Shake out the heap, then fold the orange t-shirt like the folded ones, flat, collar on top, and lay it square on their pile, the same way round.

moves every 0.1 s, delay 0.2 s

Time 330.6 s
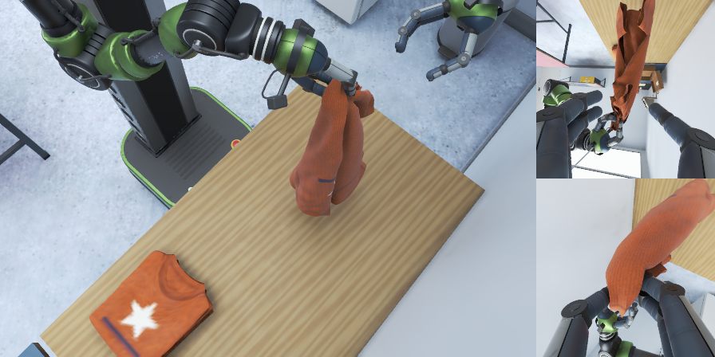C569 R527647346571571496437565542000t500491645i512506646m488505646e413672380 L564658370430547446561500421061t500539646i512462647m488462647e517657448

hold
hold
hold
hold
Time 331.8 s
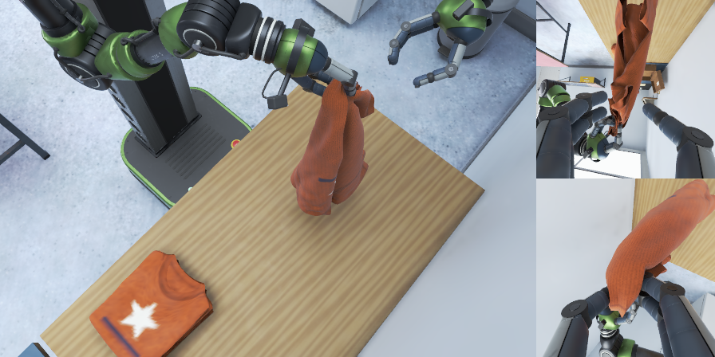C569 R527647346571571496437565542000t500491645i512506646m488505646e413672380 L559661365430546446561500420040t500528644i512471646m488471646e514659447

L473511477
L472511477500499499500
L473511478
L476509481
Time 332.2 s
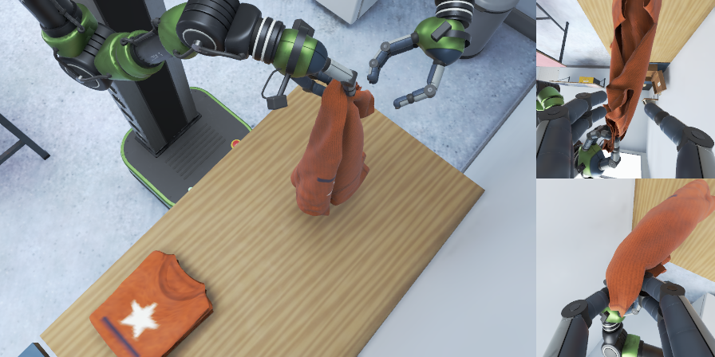C569 R527647346571571496437565542000t500491645i512506646m488505646e413672380 L550665357430547446561500420049t500534646i512468647m488468647e508662445

L482507486
L488503491
L494501496
hold
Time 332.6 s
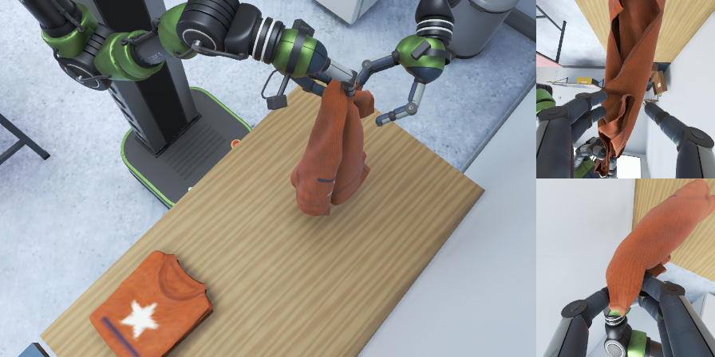C569 R527647346571571496437565542000t500491645i512506646m488505646e413672380 L543668350430547446561500421050t500534646i512467647m488467647e503664444

hold
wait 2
Lt500495500i500505500m500505500
hold
Lt500495500i500505500m500505500
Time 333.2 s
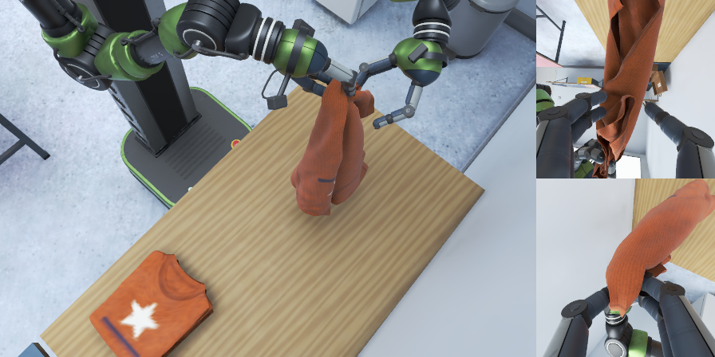C569 R527647346571571496437565542000t500491645i512506646m488505646e413672380 L542668350430547446561500421050t500534646i512467647m488467647e503664444

Lt500495500i500505500m500505500
Lt500494500i500505500m500505500
Lt500495500i500505500m500505500
Lt500495500i500505500m500505500
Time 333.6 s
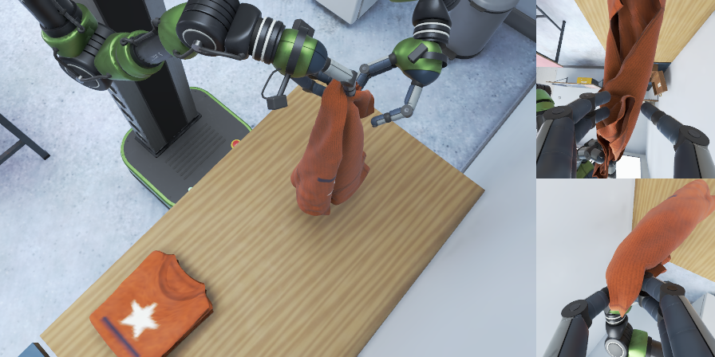C569 R527647346571571496437565542000t500491645i512506646m488505646e413672380 L542668350430547446561500421038t500528646i512473647m488473647e503664444

Lt500495500i500505500m500505500
Lt500495500i500505500m500505500
Lt500495500i500505500m500505500
Lt500495500i500505500m500505500
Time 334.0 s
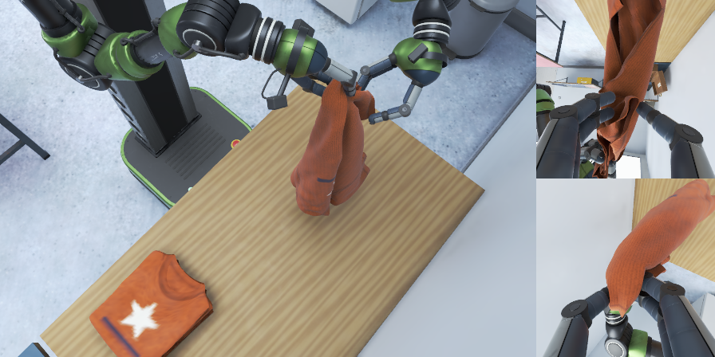C569 R527647346571571496437565542000t500491645i512506646m488505646e413672380 L542668350430547446561500421026t500522646i512479647m488479647e503664444

Lt500495500i500505500m500505500
Lt500495500i500505500m500505500
Lt500494500i500505500m500505500
Lt500494500i500505500m500505500
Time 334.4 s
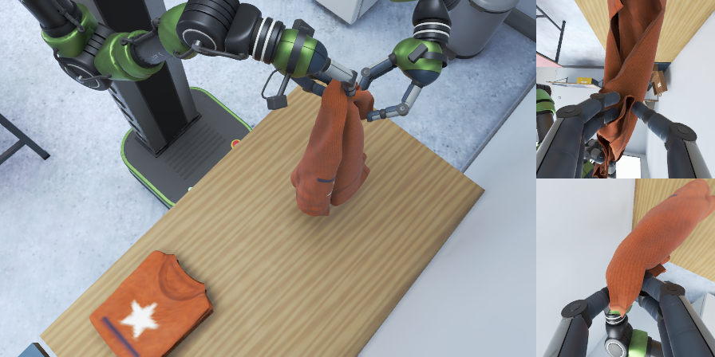C569 R527647346571571496437565542000t500491645i512506646m488505646e413672380 L542668350430547446561500421014t500516646i512485647m488485647e503664444

Lt500494500i500505500m500505500
Lt500494500i500505500m500505500
Lt500494500i500506500m500506500
Lt500493499i500506499m500506499
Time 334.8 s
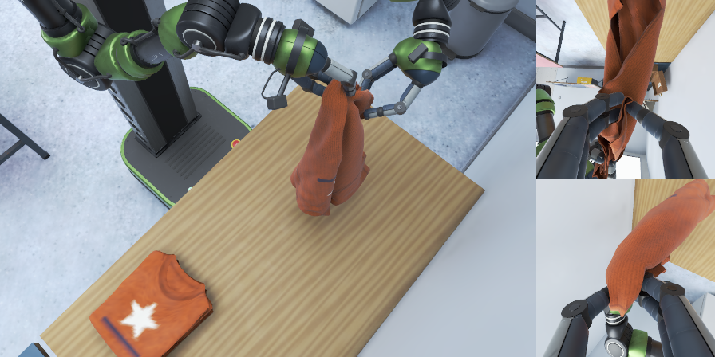C569 R527647346571571496437565542000t500491645i512506646m488505646e413672380 L542668350430547446561500421002t500509646i512490647m488490647e503664444

Lt500497499i500508499m500507499
Lt500495498i500505498m500504498
Lt500483491i500514493m500514493
Lt500470482i500523487m500523487
Lt500464474i500529483m500529483
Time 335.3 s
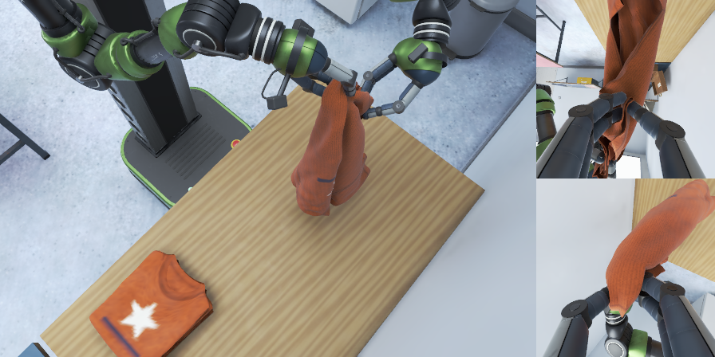C569 R527647346571571496437565542000t500491645i512506646m488505646e413672380 L542668350430547446561500421000t500507647i512494647m488493647e503664444

Lt500465475
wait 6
R499497500 L499497501
R499495500t500526484i500482490m500482489 L499495501
R499491501t500499497i500507499m500507499 L499491501500500499500
R498489501t500472500i500530501m500527501 L499488500
R498487501500500500500t500466501i500530501m500532501 L498486500500500498500
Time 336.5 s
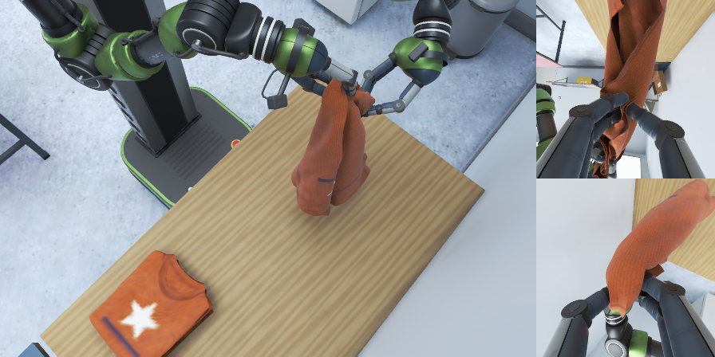C569 R527646346571571496437565542000t500491645i512507646m488506646e414672380 L542667350430547446561500421000t500505646i512495647m488493647e503664444

R498486501t500467501i500531500m500533500 L498486500
R499486500t500485499i500516499m500518499 L498486501500499498500
R499486500i500507499m500508499 L499486501
R499486501 L499486501
